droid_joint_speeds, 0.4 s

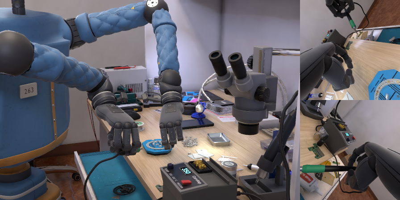R joints 107 21 -113 115 -132 102 -63, 540 -135 93, 13 -25 -96, 90 -38 22, 0, tips 16 35 106, 25 54 108, 6 44 69, -12 33 68. L joints 120 25 -144 100 -52 -1 144, 572 86 40, 21 -6 -98, -33 94 -13, 0, tips 16 -36 107, 24 -51 109, 6 -45 64, -14 -42 57. Torso joints 254. Camera 1034 -947 483, -44 86 -25, 89 46 -1

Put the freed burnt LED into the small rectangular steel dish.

[-0.01, 0.00, -0.01, 0.00, -0.01, 0.00, 0.00, 1.00, 0.000, 0.000, 0.000, 0.000, 0.000, 0.000, 0.000, 0.000, 0.000, 0.000, 0.000, 0.000, 0.05, 0.28, -0.12, 0.42, 1.04, -0.71, -1.31, 1.00, 0.000, 0.000, 0.000, 0.000, 0.000, 0.000, 0.000, 0.000, 0.000, 0.000, 0.000, 0.000, 0.003]
